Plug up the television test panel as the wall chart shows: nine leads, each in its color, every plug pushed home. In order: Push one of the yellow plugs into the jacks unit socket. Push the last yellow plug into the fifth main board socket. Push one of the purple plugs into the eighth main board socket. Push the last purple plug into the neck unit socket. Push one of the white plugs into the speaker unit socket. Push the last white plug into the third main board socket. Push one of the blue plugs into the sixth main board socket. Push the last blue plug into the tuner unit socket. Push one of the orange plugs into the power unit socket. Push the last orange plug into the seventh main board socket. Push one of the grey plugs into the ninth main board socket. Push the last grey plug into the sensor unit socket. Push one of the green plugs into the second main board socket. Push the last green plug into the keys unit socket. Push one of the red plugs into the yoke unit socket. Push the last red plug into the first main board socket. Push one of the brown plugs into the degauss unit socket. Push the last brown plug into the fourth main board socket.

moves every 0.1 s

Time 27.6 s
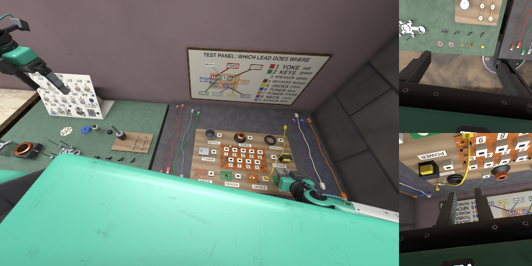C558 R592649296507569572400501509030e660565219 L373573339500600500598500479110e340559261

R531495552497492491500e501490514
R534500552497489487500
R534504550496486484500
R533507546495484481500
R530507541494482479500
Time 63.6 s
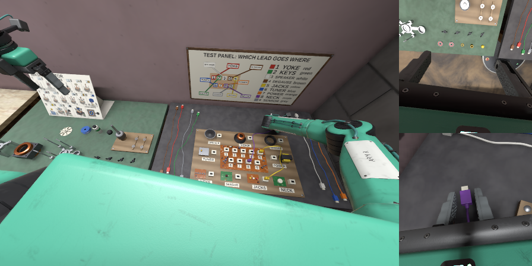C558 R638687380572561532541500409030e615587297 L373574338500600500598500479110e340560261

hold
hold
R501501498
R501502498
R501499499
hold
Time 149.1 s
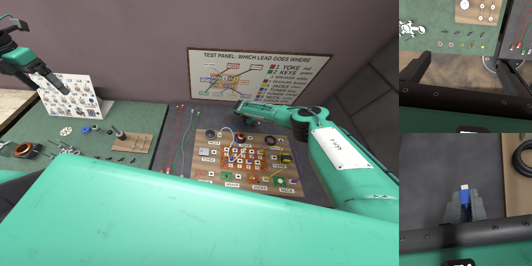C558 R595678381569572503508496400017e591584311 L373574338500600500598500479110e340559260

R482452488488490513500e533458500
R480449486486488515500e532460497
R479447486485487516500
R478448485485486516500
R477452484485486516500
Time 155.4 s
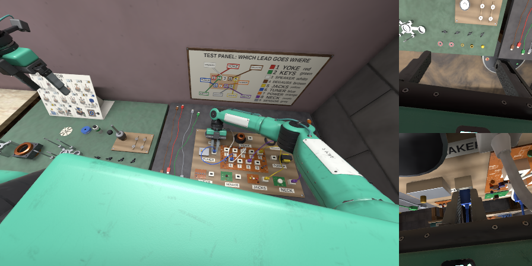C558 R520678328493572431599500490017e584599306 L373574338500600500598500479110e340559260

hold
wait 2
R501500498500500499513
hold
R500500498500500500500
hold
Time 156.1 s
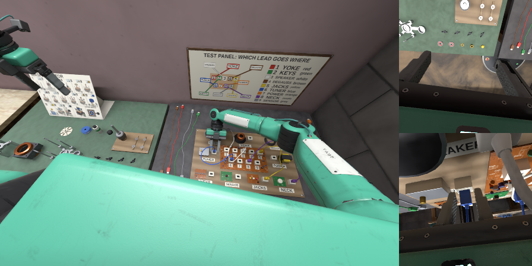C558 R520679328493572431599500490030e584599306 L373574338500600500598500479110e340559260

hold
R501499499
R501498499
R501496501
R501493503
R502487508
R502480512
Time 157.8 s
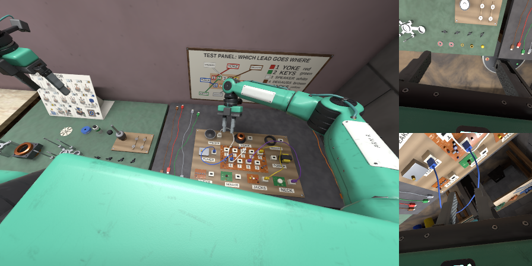C558 R536639336497572431582462457030e602575309 L373574338500600500598500479110e340559260

R552490479497519480500e540484483
R558495477497518480500e541484479
R560498476498517480500e540486476
R560499476498517481500e539488473
R560499476498518481500e536488473
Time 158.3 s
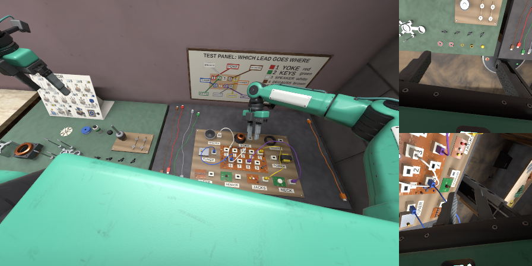C558 R565637325500570429545437437030e624567297 L373574338500600500598500479110e340559260

R561499476498518480500e534488471
R560499476498517480500e531489470
R560498476498517481500e529489469
R560499475498517481500e526489470
R560499475498517480500e524490469
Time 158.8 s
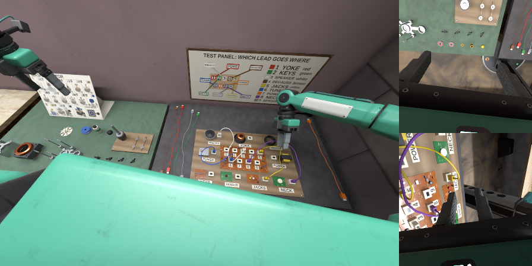C558 R596636313501568427499427432030e641560280 L373574338500600500598500479110e340559260

R560499476498517480500e521491470
R560501477498518481500e519493470
R559505476498518480500e516495472
R558508476498518479500
R557512477498518479500
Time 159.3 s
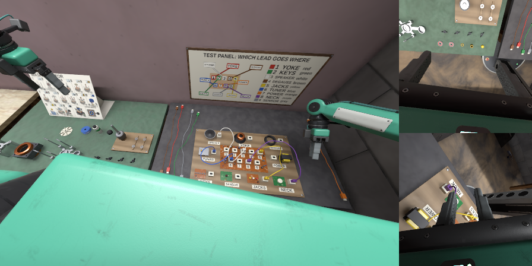C558 R627638301501565424451434443030e651557264 L373574338500600500598500479110e340559261

R557516477498518479500
R556518477499518479500e506504486
R555520477499519479500e504504490
R552524479499519478500
R548530480498519478500
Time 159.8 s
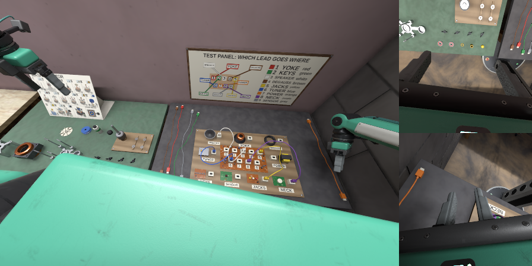C558 R656648290498563422414459469030e654560256 L373574338500600500598500479110e339559261

R543537482498519478500
R539542484499519478500
R532542488499517480500
R525537490499514483500
R517528493499510487500e487522515
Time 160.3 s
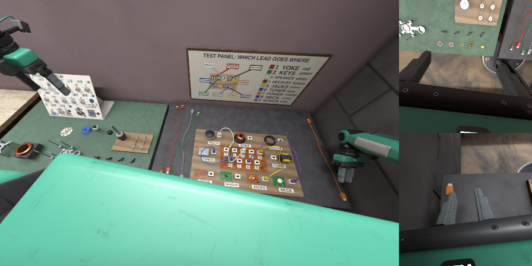C558 R675668282495561421400493500030e650573261 L373574338500600500598500479110e339559260

R511518495500506492500
R504509498501503496500
hold
hold
hold
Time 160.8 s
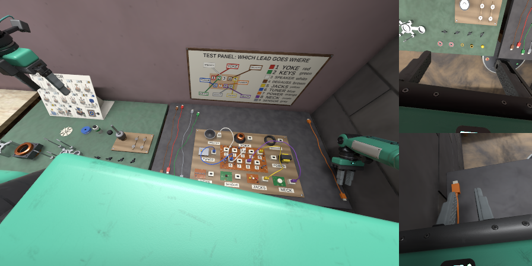C558 R678673281495561421400500507030e648577263 L373574338500600500598500479110e339559261

hold
hold
hold
R499499500
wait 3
R499503495500500500540
R499508489500500500540
R498514482500500500540
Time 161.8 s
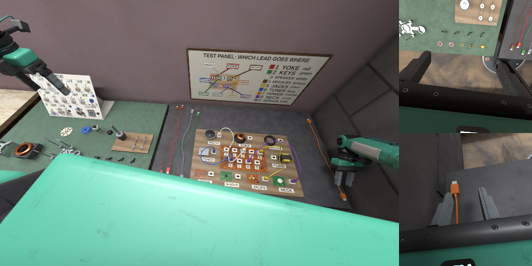C558 R678675280495561421400500506053e648577262 L373574338500600500598500479110e339559260

R498519478500500500529
R498520478
R498519481
R498514488
R499511493
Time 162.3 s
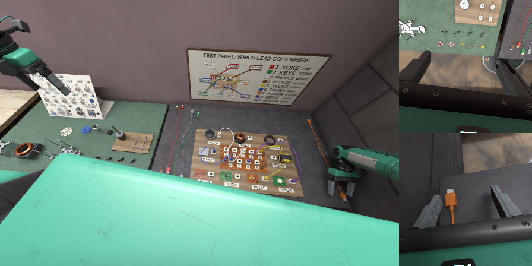C558 R677685270495561421400500506082e648582259 L373574338500600500598500479110e339559261

R499508497
R499506498
R500503498
hold
R500501498
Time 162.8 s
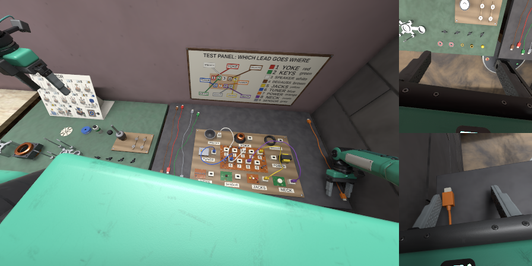C558 R677687270495561421400500507082e648584259 L373574338500600500598500479110e340559261

R500501498500500500500
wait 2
R500501498500500500460
R500501498500500500460
R500501498500500500460
R501501498500500500460
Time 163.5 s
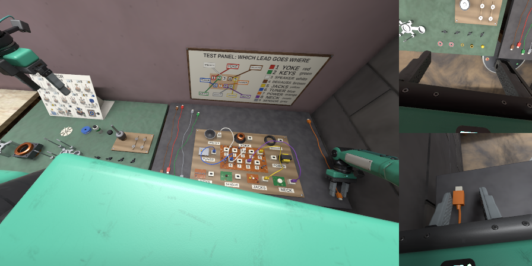C558 R677687270495561421400500507041e648584260 L373574338500600500598500479110e340559261

R501501498500500500460
R501501498
hold
hold
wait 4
R500498499
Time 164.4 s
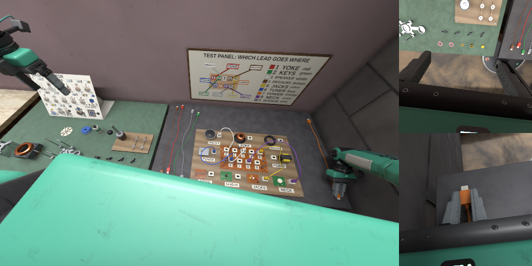C558 R677687270495561421400500507017e647584260 L373574338500600500598500479110e340559261

R500494500501500500500e502491501
R499485502503500500500
R496475505505501500500
R491465508509501499500
R487457511514500499500
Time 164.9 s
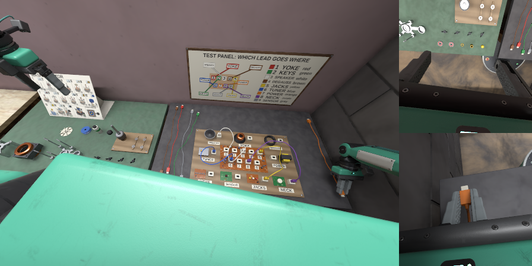C558 R674676273495569428400501507017e653573253 L373574338500600500598500479110e339559260

R482450513519500499500
R478448515522501499500
R474449517523501498500
R470454520523501498500
R463461525524501499500
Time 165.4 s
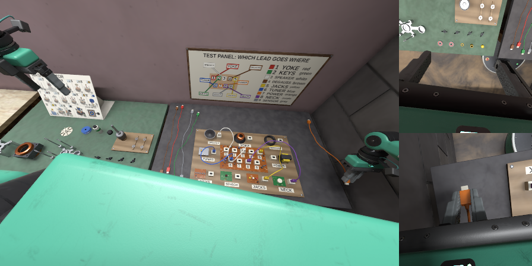C558 R661650283498592461400501508017e661556224 L373574338500600500598500479110e339559261

R458468528524501499500
R452474531523500498500
R448478533523500498500
R447480534524500499500
R449481533524500499500
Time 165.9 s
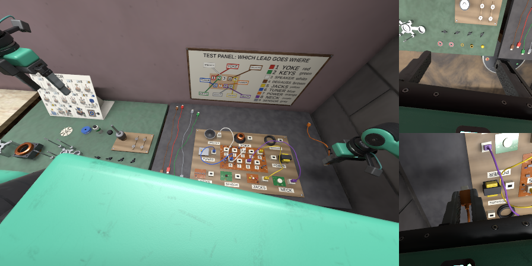C558 R635638299501600502400501508017e661554213 L373574338500600500598500479110e340559261

R452486531524500499500
R456494529525501498500
R461506527526501498500e501501512
R464517526526500498500e501503520
R467527523524499498500
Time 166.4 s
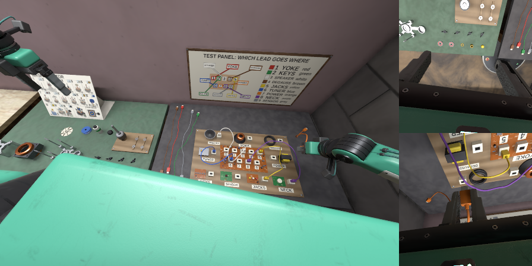C558 R614640315505589545401501510017e661554218 L373574338500600500598500479110e340559261

R472533518520500498500
R479535512515500499500
R487534507510499500500
R495533502
R500532499
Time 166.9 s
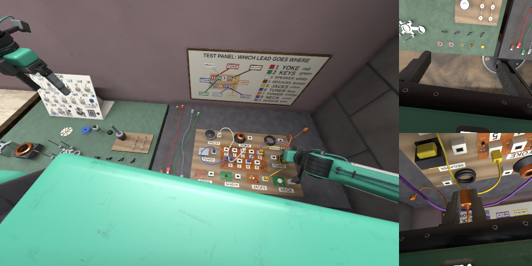C558 R606657319505579561400500509017e660563230 L373574338500600500598500479110e340559261

R501530498
R500529499
R501526499
R501522499e496510513
R501515498
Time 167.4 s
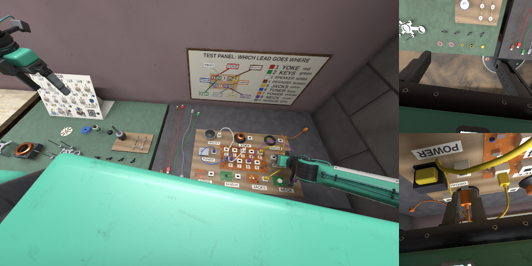C558 R606671319505579561400500509017e658570237 L373574338500600500598500479110e340559261

R500509499
R500505499
hold
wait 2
R501500499
R501502500
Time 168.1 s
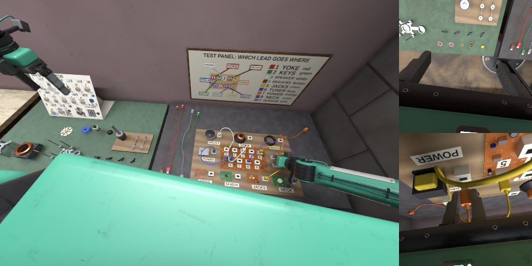C558 R606673319506579561400500509017e658570238 L373574338500600500598500479110e340559261

R501504500
R501505501
R501505501
R500505500
R500505499
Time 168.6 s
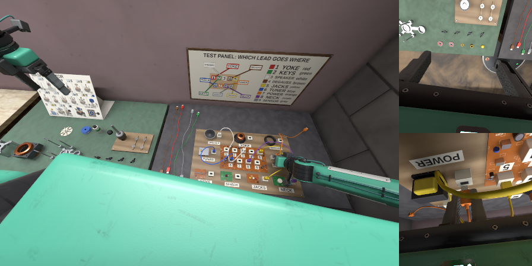C558 R606675320506579561400500509017e657572239 L373574338500600500598500479110e340559261

R500505499
R500505499
R500505499
R501506499
R501507499500500500500
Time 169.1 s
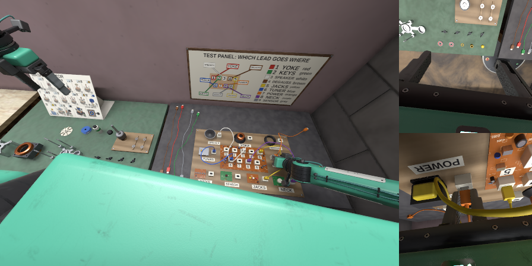C558 R606678320506579562400500509017e657574240 L373574338500600500598500479110e340559261

R501508499
R501509499
R501511499
R501510499
R501512499
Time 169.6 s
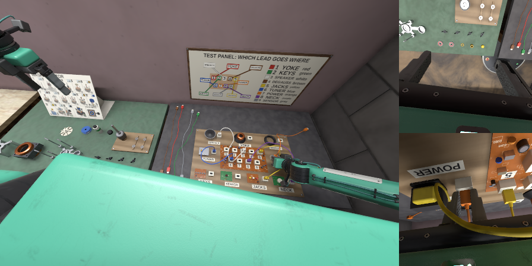C558 R606679321506578563400500509017e657575241 L373574339500600501598500479110e340559262

R501500499499500500500
hold
hold
hold
hold
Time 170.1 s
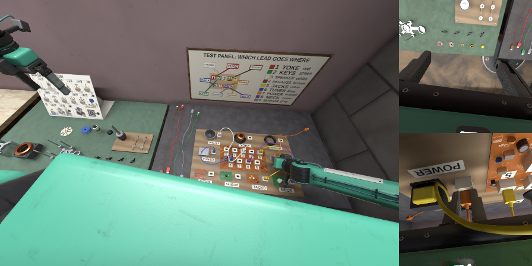C558 R606679320506578562400500509017e657575240 L373574338500600500598500479110e340559261

hold
R500500499499500500500
R500499499
hold
hold
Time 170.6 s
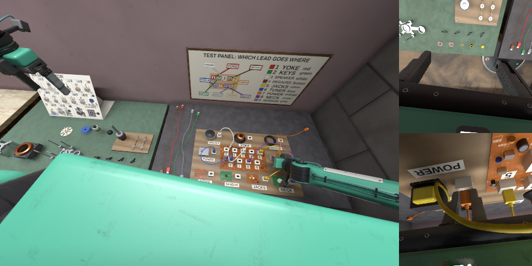C558 R606679320506579561400500509017e656575240 L373574338500600500598500479110e340559261

hold
hold
R501499499500500500513
hold
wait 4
R500499499
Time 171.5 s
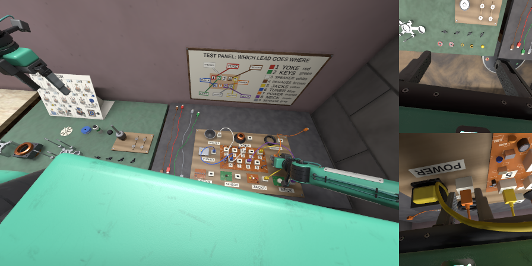C558 R606679320506579561400500509030e657575240 L373574338500600500598500479110e340559261

R499496497
R499493495
R500487491
R500480488
R499472483
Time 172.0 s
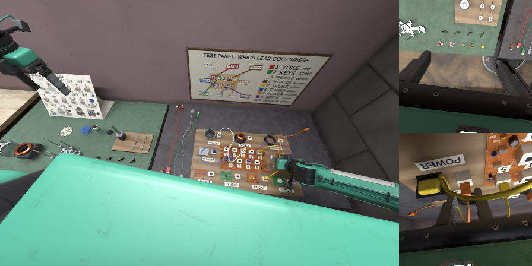C558 R606672316506579561400500509030e658572236 L373574338500600500598500479110e340559261

R498466480500500499500
R499465481498497497500
R500467484496494495500
R502473490494490491500e503482489
R504479495491487487500
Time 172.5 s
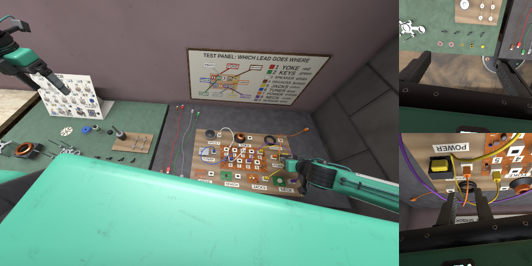C558 R606656309508582557401511498030e660562225 L373574338500600500598500479110e340559261

R506484500489484484500
R507486502487482483500
R509484504487481482500
R510481505487481482500
R511479506487481482500
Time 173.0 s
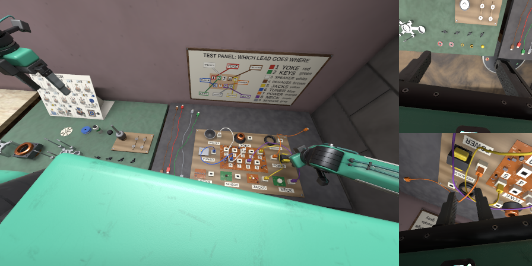C558 R610647311518589541415536461030e660558229 L373574338500600500598500479110e340559261

R513477508487481482500
R516479511487481481500e498487523
R519482514487481481500
R524489519487481481500
R528496523487482482500
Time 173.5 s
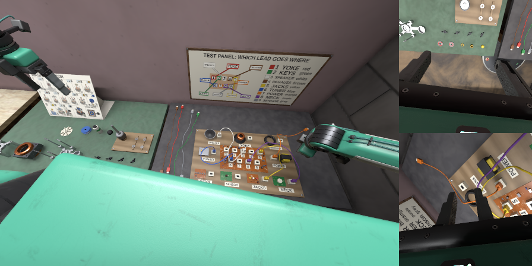C558 R620639319536588530449546427030e659552239 L373574338500600500598500479110e340559261

R533504529487482482500
R538511533487482482500
R541516536488482483500e491506532 Le500498501
R542520538489483484500e489509532
R543521539489483484500
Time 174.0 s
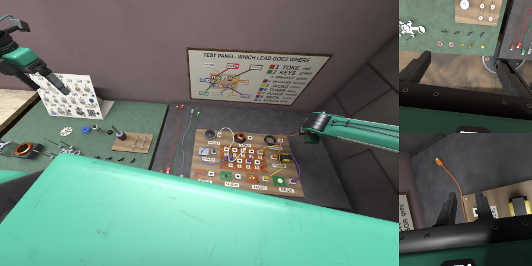C558 R641647338554581525489536407030e655552255 L373574338500600500598500479110e339559261

R543521540489483484500e486513533
R542523539490484485500e485520531
R540527538490484485500
R538530536490484485500
R536533534491484485500e478532530
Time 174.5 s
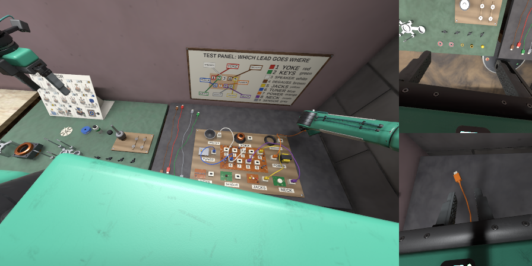C558 R661661358567569527524515404030e646561272 L373574338500600500598500479110e339559260

R530534529492486487500e478535524
R525532522493488489500
R517523516495491492500
R511515509497494495500
R505507504499497497500
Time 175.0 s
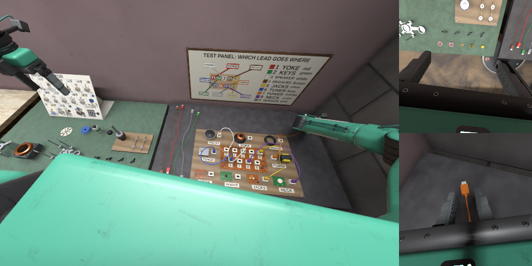C558 R671673368572562532541500409030e637574282 L373574338500600500598500479110e339559260

hold
hold
hold
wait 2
R501500498
R502500497
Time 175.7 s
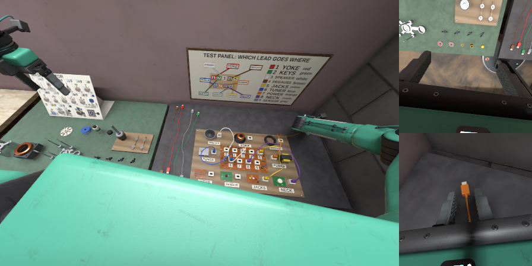C558 R672674368572561532541500409030e636575282 L373574338500600500598500479110e340559260

hold
hold
hold
R503503501500499500500
R507508503
R512514506500498500500
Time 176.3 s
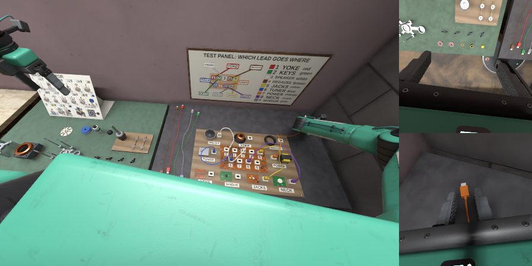C558 R674676369572561533542500409030e636577283 L373574338500600500598500479110e340559260

R515519509500498501500
R514520509500498501500
R512517507500498500500
R508513503
R504510501
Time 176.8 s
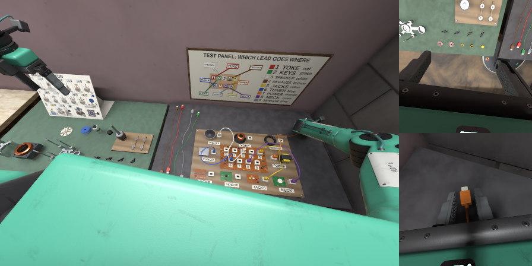C558 R680686373571562535545500410030e628587286 L373574338500600500598500479110e339559260

R502506500
R501505499
R501503499
hold
R500501499
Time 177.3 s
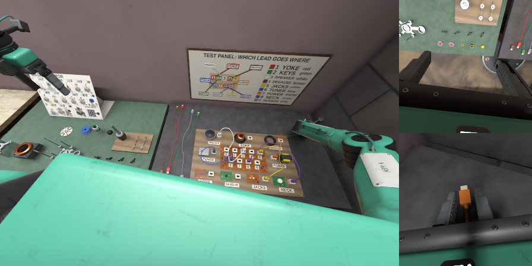C558 R680688373571562535545500410030e626590287 L373574338500600500598500479110e340559260

hold
hold
R500501499500500500470
hold
hold
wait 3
